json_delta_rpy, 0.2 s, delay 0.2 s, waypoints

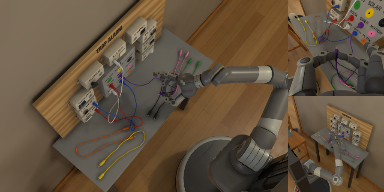R 545 91 172, 51 62 -60, 82 -57 11, 5, tips 0 -13 159, 30 94 176, 0 15 161, -30 94 176. Base. Camera 234 574 1490, 26 -28 -92, -70 -71 3

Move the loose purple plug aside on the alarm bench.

{"arm": {"position": {"x": 7.5, "y": 31.8, "z": 65.0}, "rotation": {"roll": -0.8, "pitch": 1.1, "yaw": -19.4}, "grip": 0.00, "thumb": {"thumb_x": 0.0, "thumb_y": 19.8, "thumb_z": -14.1}, "index": {"index_x": 0.0, "index_y": -0.5, "index_z": 0.6}, "middle": {"middle_x": 0.0, "middle_y": -30.1, "middle_z": -21.1}, "ring": {"ring_x": 0.0, "ring_y": -0.4, "ring_z": 0.2}}}
